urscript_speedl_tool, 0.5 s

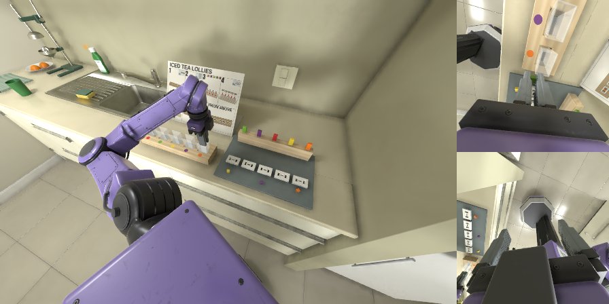R 361 247 -54, 0 100 0, 15 0 -99, 94. L -98 440 428, 2 100 -1, 32 0 95, 11. Head 46 50. Camera 566, 0 77 64, 100 0 0

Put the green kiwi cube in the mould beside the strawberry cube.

speedl(in_tool([0.000, 0.000, 0.000, 0.00, 0.00, 0.00]), a=5) # right
rq_move(0) # right
speedl(in_tool([0.238, 0.032, -0.005, 0.00, 0.01, 0.06]), a=5) # left
rq_move(229) # left
set_head([0.00, 0.00])
